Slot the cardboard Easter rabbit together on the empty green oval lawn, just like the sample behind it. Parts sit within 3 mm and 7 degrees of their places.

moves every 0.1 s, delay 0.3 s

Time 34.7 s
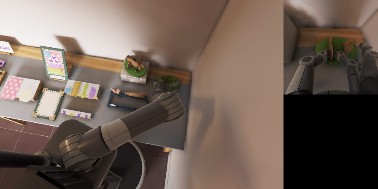C568 R543814396528567569595492469000t500489675i530595676m500509677r470595676e529678307

Rt500496499m500503499
Rt500487500i500514492m500512500r500514492
Rt500489501i500521487m500511501r500519489
R499497498i500520487r500520488
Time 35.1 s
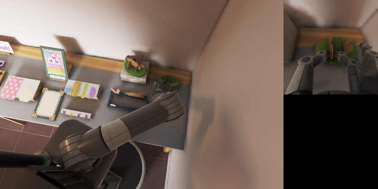C568 R543814396528567569595492469003t500486675i530596676m500512677r470595676e529678307

R498488491i500514490r500517488
R496479485500501501500i500509493r500511491
R492476484499505502500i500506495r500507494
R490478487498510503500t500499500i500503497r500504497
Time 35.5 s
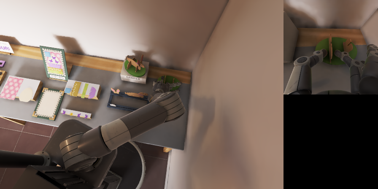C568 R543812395528567569595492469024t500476675i530618663m500523678r470617663e529676306

R488483492497514504500
R487487495496517505500
R487489497496518505500i500504496
R487489498496518504500
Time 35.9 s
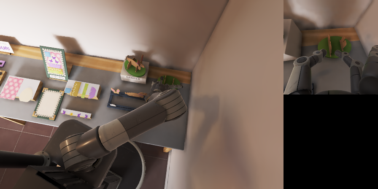C568 R539802389534570563590496457025t500475676i530622659m500523678r470625657e526664307

R487489498496518505500
R486490497496518505500
R486490497496518505500
R485490497496518505500
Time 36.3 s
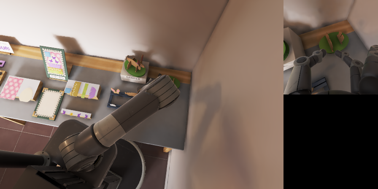C568 R534798387543576549576499434025t500475676i530622660m500523678r470625657e518654317

R483491497496518505500
R482492496496518505500
R481493496496518505500
R480493495496519505500
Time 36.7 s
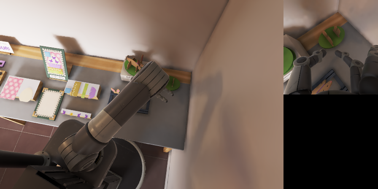C568 R528794385548581535558501419025t500474676i530622659m500523678r470624657e510648323

R477494494495519505500
R475495494496518505500
R473497493496518505500
R472498492496518505500
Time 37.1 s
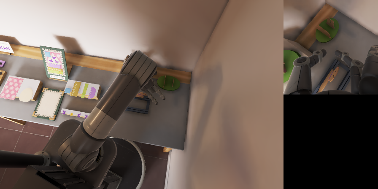C568 R519790382548586515530499405025t500474676i530622659m500523678r470624657e497641332

R471500492496518505500e493502507
R471503493496518505500
R469511493496517506500
R469516494496516505500
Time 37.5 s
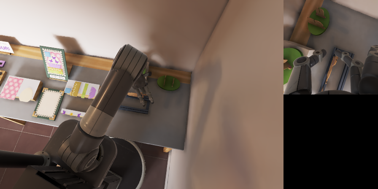C568 R506789378543590498504496400025t500474676i530622659m500523678r470624657e491640335

R474517496497513504500
R482514498498509503500
R492508498
hold
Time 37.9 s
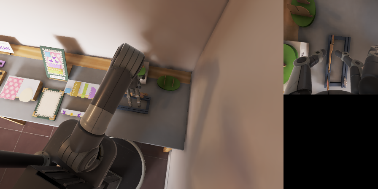C568 R495794375536592485483491402025t500474676i530622659m500523678r470624657e489644339

R500500500
hold
R500502500t500504500i500503497m500496500
R500509500
R500515500t500504500m500496500
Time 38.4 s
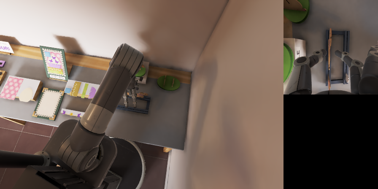C568 R491797374533593482478489403025t500474676i530622659m500523678r470624657e488647342

R500519500t500504500m500496500
R500519500t500504500m500496500
R500517499t500504500m500496500
R500511500500500500500t500504500m500496500
